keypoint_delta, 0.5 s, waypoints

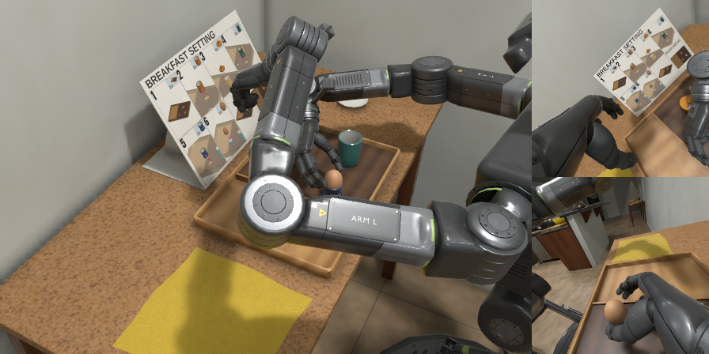R 143 855 987, 59 63 -50, -64 0 -77, 56, tips 15 11 125, 24 82 126, 6 82 126, -10 41 66, -21 39 60. L -14 648 940, 0 100 0, 77 0 -64, 70, tips 15 -4 124, 24 -89 125, 7 -89 125, -10 -40 66, -21 -39 60. Base. Camera 1732, 0 66 75, 100 0 0

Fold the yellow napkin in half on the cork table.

R500401501503499503497499496t500500500i500500500m500500500r500500500l501500500 L500500500500500500500500500i500500500m500500500r500500500l500499499
